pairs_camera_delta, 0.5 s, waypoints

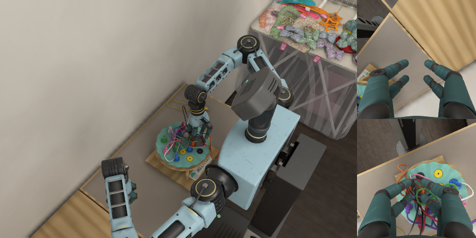R 95 73 1414, 13 77 63, -85 41 -32, 16, tips 19 -17 131, 19 16 131, -19 16 131, -19 -16 131. L -205 292 1203, 0 61 79, -98 15 -12, 30, tips 18 23 131, 19 -23 131, -19 -23 131, -19 23 131. Base. Camera 1360, 0 -61 -79

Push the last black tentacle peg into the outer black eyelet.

R: position x=+13 y=-10 z=+2 rotation rx=-6.0 ry=+1.3 rz=-4.2 grip=+1 thumb thumb_x=+0 thumb_y=-1 thumb_z=+0 index index_x=+0 index_y=+1 index_z=+0 middle middle_x=+0 middle_y=+1 middle_z=+0 ring ring_x=+0 ring_y=-1 ring_z=+0 | L: position x=+1 y=+0 z=-1 index index_x=+0 index_y=+0 index_z=+0 middle middle_x=+0 middle_y=+0 middle_z=+0 ring ring_x=+0 ring_y=+0 ring_z=+0 | base forward=+0 left=+0 turn_left=+0.0
